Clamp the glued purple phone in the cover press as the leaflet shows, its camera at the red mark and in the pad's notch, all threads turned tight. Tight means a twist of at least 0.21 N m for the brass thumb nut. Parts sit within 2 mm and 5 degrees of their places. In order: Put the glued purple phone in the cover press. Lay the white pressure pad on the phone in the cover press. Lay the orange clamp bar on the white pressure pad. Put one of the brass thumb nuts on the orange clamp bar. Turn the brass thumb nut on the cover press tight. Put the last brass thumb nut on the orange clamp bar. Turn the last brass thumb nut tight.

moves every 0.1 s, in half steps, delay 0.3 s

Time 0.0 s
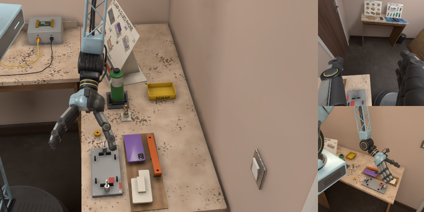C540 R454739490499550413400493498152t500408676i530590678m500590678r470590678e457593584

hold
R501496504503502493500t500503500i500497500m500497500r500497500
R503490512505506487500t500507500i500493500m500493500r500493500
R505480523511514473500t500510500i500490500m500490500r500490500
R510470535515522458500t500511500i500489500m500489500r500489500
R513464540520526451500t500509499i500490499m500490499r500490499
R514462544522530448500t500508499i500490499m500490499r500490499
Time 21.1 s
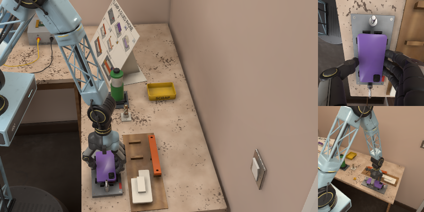C540 R464808530500600500599500513066t500455675i530544678m500545678r470545678e422632540

R498504500
hold
hold
Rt500511499i500494500m500494500r500494500
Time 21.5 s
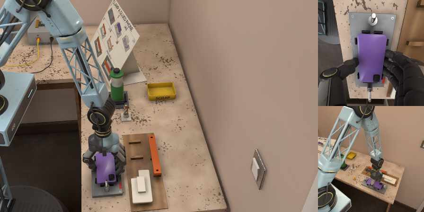C540 R464809530500600500599500513066t500455676i530544678m500545678r470545678e423632540

R500502500t500499500i500499500m500499500r500499500
Ri500501500m500501500r500501500
hold
Rt500501500i500502500m500502500r500502500
Rt500501500i500501500m500501500
Rt500497500i500505500m500505500r500505500
Rt500494500i500507500m500506500r500507500
Rt500493500i500507500m500507500r500507500
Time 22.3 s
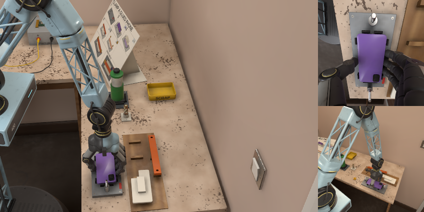C540 R464809530500600500599500513070t500452676i530545678m500546678r470546678e423632540

Rt500494500i500506500m500506500r500506500
Rt500498500
Rt500501500i500503501
Ri500501501m500501501
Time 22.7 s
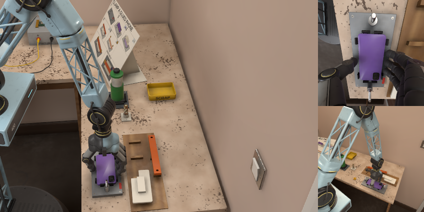C540 R465809530500600500599500513078t500449676i530550678m500550678r470551678e423632540

Rr500501501
Ri500500501m500497500r500498500
Rr500496500
R498500500m500496500
R498486500i500499500r500497500
R500468500
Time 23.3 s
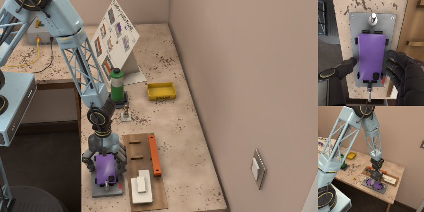C540 R465809530501600500599499513083t500447676i530552678m500554678r470554678e423632540

R502442500i500498500
R507426494t500501500i500499500m500499500r500499500
R532438479500502500500t500502500
R561462462t500501500i500498500
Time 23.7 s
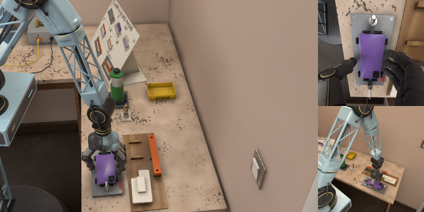C540 R464806530500600500599500513080t500447676i530552678m500550678r470551678e420630541

R583486449500502502500
R586498445500504502500
R583506447
R577510451
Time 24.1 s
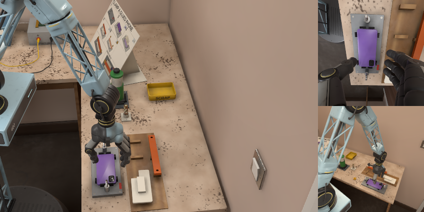C540 R471794526501600500599499512078t500448676i530551678m500550678r470550678e412626541

R570512456
R563512462
R547510471
R529508482
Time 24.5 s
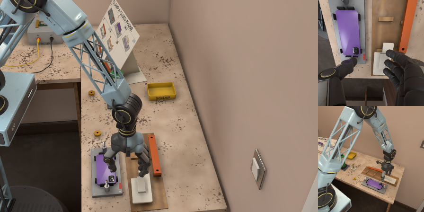C540 R490795514499600500599501510078t500448676i530549678m500550678r470550678e425635534

R512502491
hold
hold
hold
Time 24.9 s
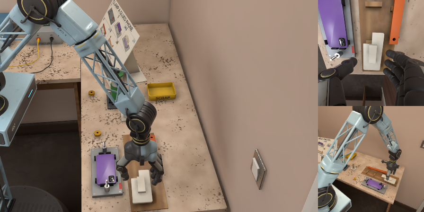C540 R499797509499600500599501510078t500448676i530549678m500550678r470550678e429638532

hold
R498514502
R495526505
R493538506
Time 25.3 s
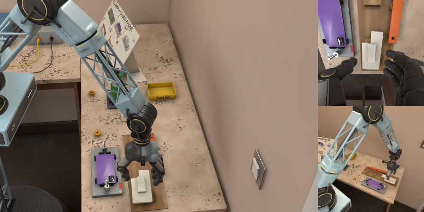C540 R499797509500600500599500510078t500448676i530549678m500550678r470550678e429638532

R493540506
R493536506
R495528505
R498518502500500498500
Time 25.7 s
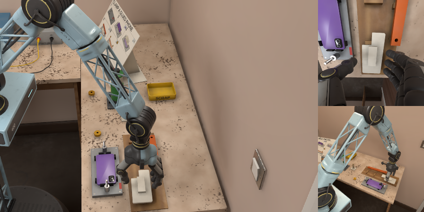C540 R498803509500600500599500510078t500448676i530549678m500550678r470550678e431641531

R502512502
R506512501
R506512501
R504514501
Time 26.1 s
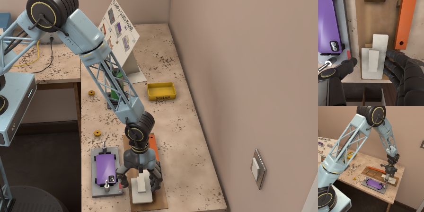C540 R498808510500600500599500510078t500448676i530549678m500550678r470550678e435643531

R502514500
R502508500
hold
hold
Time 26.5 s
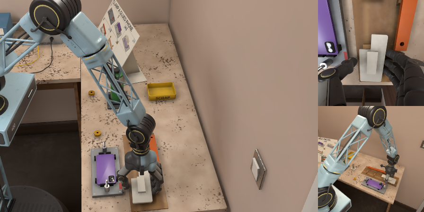C540 R499811510500600500599500510078t500448676i530549678m500550678r470550678e437645530

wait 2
R500500500t500503500i500497500m500497500r500496500
Rt500507500i500493500m500493500r500493500
Rt500510500i500490500m500490500r500490500
Rt500501500i500499500m500499500r500499500
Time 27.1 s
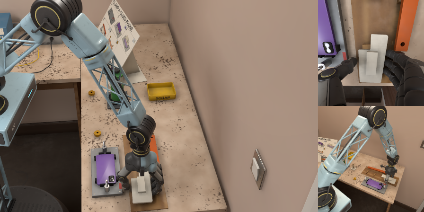C540 R499812510500600500599500510078t500448676i530549678m500550678r470550678e437646530

Rt500506499i500498499m500498499r500498499
Rt500514498i500495499m500495499r500495499
Rt500522495i500489498m500490498r500490498
Rt500521496m500490499r500490499
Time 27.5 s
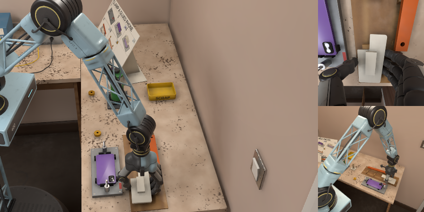C540 R499812510500600500599500510070t500452676i530545679m500545678r470545678e437646530

R500492500t500521496i500487498m500487498r500487499
R500478500
R500464500500506500500
R498458500500514500500
R498458500500528500500
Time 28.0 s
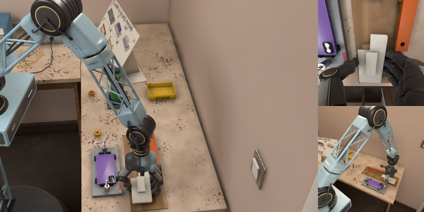C540 R499811510500600500599500510067t500455675i530544678m500545678r470545678e437646530

R500460500500548500500
R498466502500566500500
R493470506500572500500
R484476510500574500500
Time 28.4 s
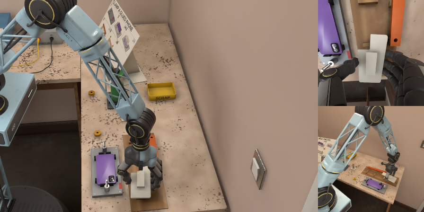C540 R499803510501600500600499499066t500455675i530544678m500544678r470544678e433641533

R476482513502574500500
R469490519502574500500
R462496522500574502500
R458498525500572502500
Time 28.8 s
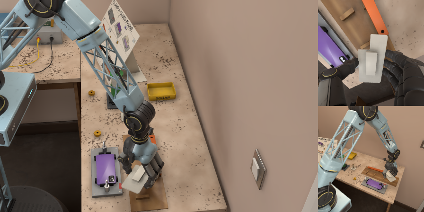C540 R497797511501600500587499451066t500455675i530544678m500544678r470544678e430637541

R457498528500572500500
R454500526500574500500
R454500526500574502500
R456500526500574502500
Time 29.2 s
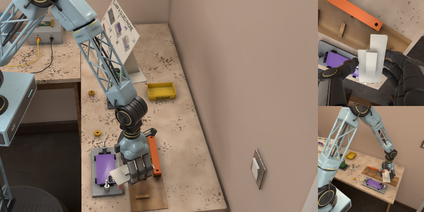C540 R490795516500600500548500412066t500455675i530544678m500544678r470544678e428634550

R456498526500572500500
R454500526500572500500
R454500526500574502500
R458502525500574502500
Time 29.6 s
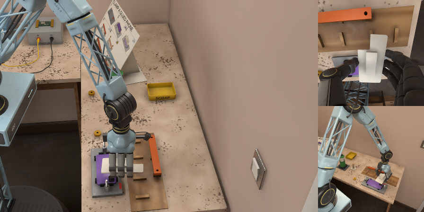C540 R479795522501600500488500401066t500455675i530544678m500544678r470544678e423631561

R460504525500574500500e490500547
R466512522500574500500
R473522516500572502500
R482532510500568502500
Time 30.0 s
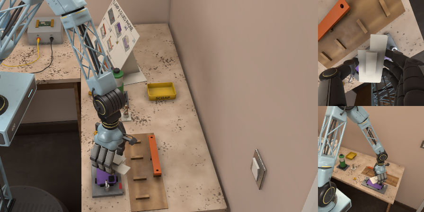C540 R470796528501600500438500421066t500455675i530544678m500544678r470544678e420630570

R491540504500564502500
R496536501500552500500
R500526500500534500500
R500514500500518500500
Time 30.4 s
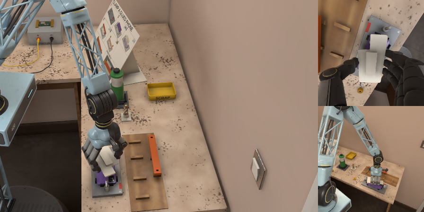C540 R465800530500600500409500458066t500455675i530544678m500544678r470544678e423633575

hold
hold
hold
hold
